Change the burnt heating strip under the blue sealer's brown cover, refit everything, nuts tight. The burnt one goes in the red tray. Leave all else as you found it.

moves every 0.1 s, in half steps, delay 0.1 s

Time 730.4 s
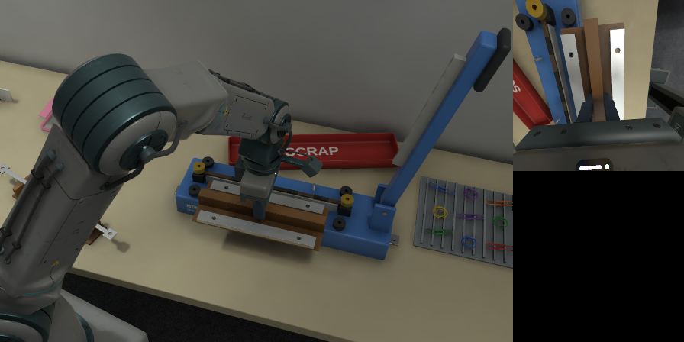C548 R506712412500600500473500404019e468599354

R485522451
R491536467
R496548480
R499554493
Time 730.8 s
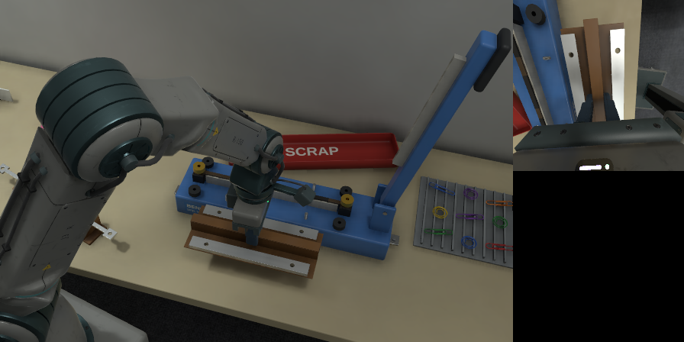C548 R503719401500600500473500404019e465597351

R501556498
R500550500
R500542500
R500530500
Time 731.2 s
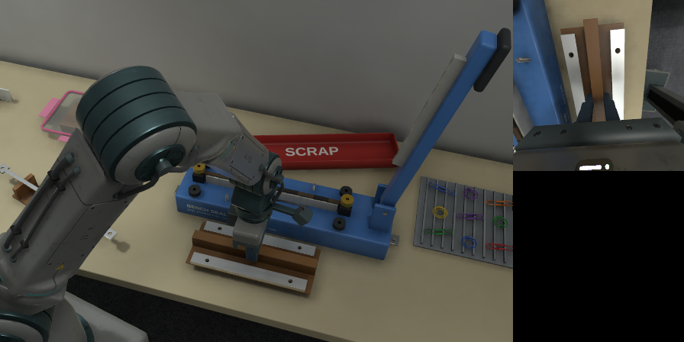C548 R503730401500600500473500404019e472602354

R500522500
R500512500
R500506500
hold
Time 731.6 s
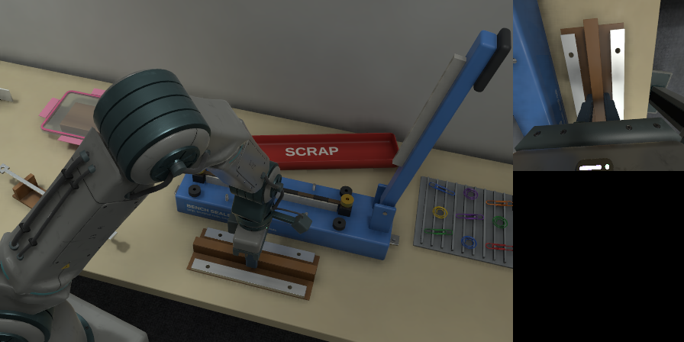C548 R503735400500600500473500404019e476605356

hold
R500502500500500500515
hold
hold
hold
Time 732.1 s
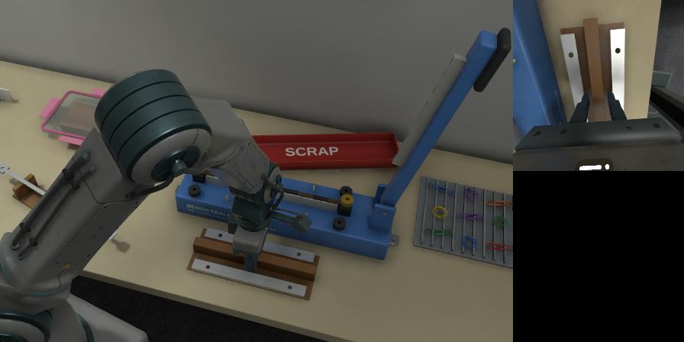C548 R503735400500600500473500404034e476605356

R498490499
R498472499
R500450500
R500428500
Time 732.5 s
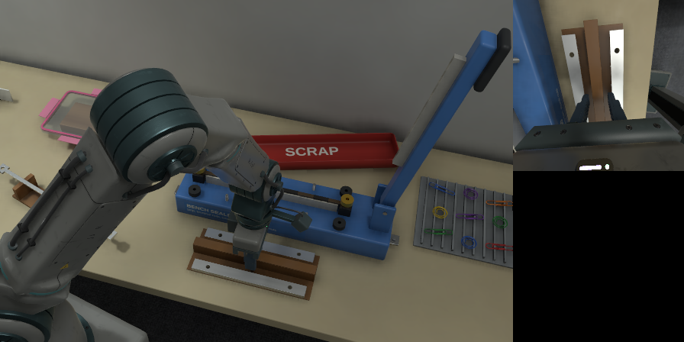C548 R503733400500600500473500404034e474603355

R499418502500504500500e453468469
R502420501500512500500e453472474
R509440504502534501500e464480492
R517466510502566501500
